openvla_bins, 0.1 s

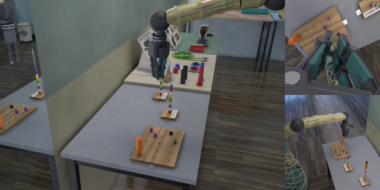R 69 -95 1226, -1 90 43, 89 -19 42, 12. Camera 744, 1 -90 -43

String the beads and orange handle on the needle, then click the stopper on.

134 114 139 128 128 128 1
